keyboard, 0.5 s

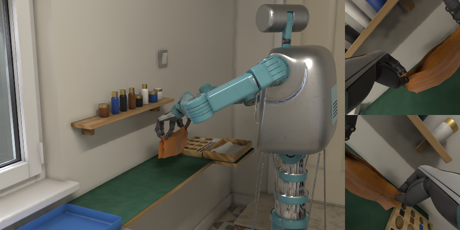R 49 506 2040, -10 99 5, -88 -11 45, 3, tips 14 33 124, 18 47 124, 4 57 123. L -36 507 1867, -10 99 6, 87 12 -48, 1, tips 15 -41 123, 21 -56 125, 4 -57 124. Base. Camera 678, 0 21 98, 100 1 0

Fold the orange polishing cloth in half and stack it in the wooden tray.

R> a20 f33 s16 i2 j5 x3 L> a18 f34 s15 i3 j5 x1
